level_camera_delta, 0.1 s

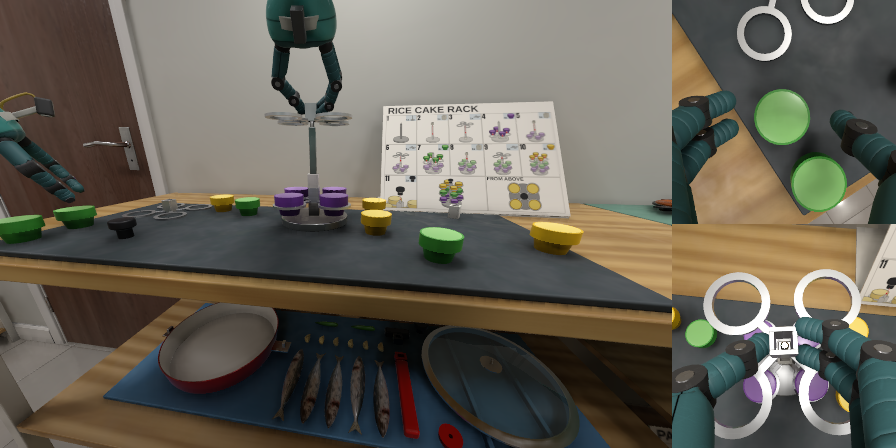R -43 -78 429, 2 78 63, 100 -2 0, 16, tips 0 -17 145, 12 16 146, -12 15 147. L -480 63 397, 31 89 33, 72 0 -69, 69, tips 0 44 146, 12 -43 147, -12 -42 146. Camera 141, 0 30 95, 100 0 0

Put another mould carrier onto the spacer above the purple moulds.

R500504499500500500485t500508497i500494498m500493497 L500500500500500500501t500501500i500500500m500500500
